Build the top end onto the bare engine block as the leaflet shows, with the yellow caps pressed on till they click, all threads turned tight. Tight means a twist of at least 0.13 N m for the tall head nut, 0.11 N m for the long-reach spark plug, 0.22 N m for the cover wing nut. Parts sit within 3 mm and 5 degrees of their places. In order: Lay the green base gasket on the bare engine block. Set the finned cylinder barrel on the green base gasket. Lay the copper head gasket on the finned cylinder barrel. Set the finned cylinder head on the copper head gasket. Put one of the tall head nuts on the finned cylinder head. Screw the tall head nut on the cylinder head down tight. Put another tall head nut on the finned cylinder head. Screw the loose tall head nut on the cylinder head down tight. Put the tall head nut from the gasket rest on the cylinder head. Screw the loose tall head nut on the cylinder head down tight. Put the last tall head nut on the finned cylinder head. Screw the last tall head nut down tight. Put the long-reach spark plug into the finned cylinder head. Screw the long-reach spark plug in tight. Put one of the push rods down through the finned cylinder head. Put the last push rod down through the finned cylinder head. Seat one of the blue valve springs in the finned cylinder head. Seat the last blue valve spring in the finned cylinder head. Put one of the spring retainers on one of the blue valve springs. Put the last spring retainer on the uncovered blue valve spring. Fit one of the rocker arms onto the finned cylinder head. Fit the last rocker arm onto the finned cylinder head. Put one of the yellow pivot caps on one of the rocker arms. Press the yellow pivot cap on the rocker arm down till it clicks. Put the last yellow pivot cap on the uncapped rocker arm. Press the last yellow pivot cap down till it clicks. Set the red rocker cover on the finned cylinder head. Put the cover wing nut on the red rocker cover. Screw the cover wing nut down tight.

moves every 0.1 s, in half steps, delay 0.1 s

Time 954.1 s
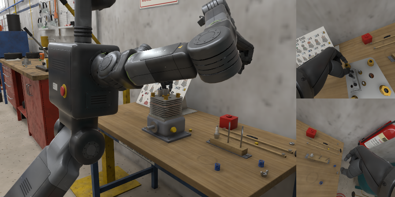C514 R575528470500600500593500538014t514527624i515568625m507543574r490540566l478539559e535508390 L524564561519597482430501429006t514468625i515438625m507456574r490460566l479461559e442534608

L501500506500594503500t502483494i502515495e438492526
L502498507500604500500m500500497r500500497l501500497
L502498504498600499500t500484495m500500497r500500497l501499498
L503498502498598499500m500500497l501499498
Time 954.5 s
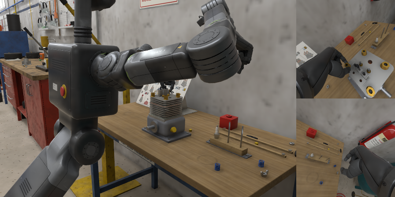C514 R575528471500600499593500538014t514527624i515568625m507543574r490540566l478539559e535508390 L524564561504597475402500482003t517466624i516439625m507456571r490460562l479460556e433534612

L503498502498596499500t499485495m500500497r500500497l500500498
L503498502498598499500m500500497l500500498
L504500501498604499500m500500497r500499497l500500498
L503500500498608499500
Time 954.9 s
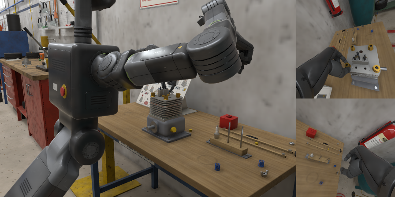C514 R575528471500600500593500538014t514527624i515568625m507543574r490540566l478539559e535508390 L524564562488597478412500547003t516466624i516439625m507456567r490460559l479460553e437536610

L503498500500616500500m500500497r500499498l500499498e602488447
L501498498500608500500e600472443
L501498498497570500500
L499498502497528500500t498486495i503515495m500499499r499499499l500499499
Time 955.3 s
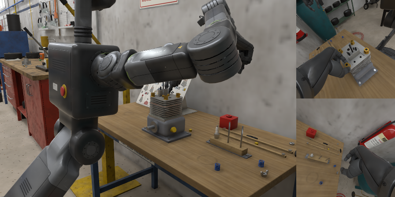C514 R575528470500600500593500538014t514527624i515568625m507543574r490540566l478539559e535508390 L524564561476597492467500594003t517466624i516439625m507456564r490459557l478459551e455534601

hold
hold
L499498502i502515495r500499500
L499496502t500494498i500507498
